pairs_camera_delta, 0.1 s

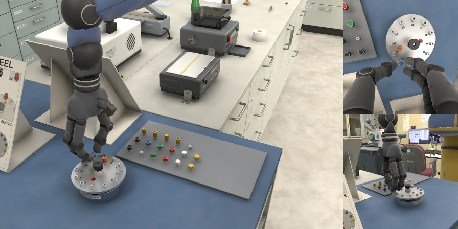R -210 90 926, -6 87 48, -62 35 -70, 15, tips 0 -20 177, 15 19 178, -15 17 178. Base. Camera 659, 0 -84 -55

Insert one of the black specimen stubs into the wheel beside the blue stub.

position x=+7 y=-19 z=-5 rotation rx=-0.1 ry=+3.9 rz=+2.5 grip=-1 thumb thumb_x=+0 thumb_y=+1 thumb_z=-1 index index_x=+0 index_y=+0 index_z=+0 middle middle_x=+0 middle_y=+0 middle_z=+0 | base forward=+0 left=+0 turn_left=+0.0
